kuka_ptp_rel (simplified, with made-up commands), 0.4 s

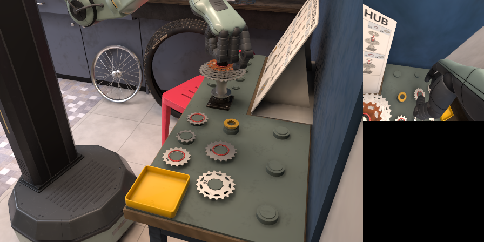R joints -4 29 93 -17 -88 24, 743 0 190, 2 0 -100, 91 -41 2, 29, tips 22 23 130, 21 90 134, 8 52 90, -14 48 80. Torso joints 697. Camera 1033 -659 530, -44 69 -57, 85 52 -3

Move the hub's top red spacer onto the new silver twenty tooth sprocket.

PTP_REL {A1 -10.48, A2 -2.99, A3 4.84, A4 -8.78, A5 -6.11, A6 11.50}
GRIP(27.4)
SET_thumb({thumb_x -0.5, thumb_y -2.9, thumb_z 0.8})
SET_index({index_x 0.9, index_y -1.2, index_z -9.9})
SET_middle({middle_x 0.0, middle_y 0.1, middle_z 0.5})
SET_ring({ring_x 0.0, ring_y 1.0, ring_z -0.1})
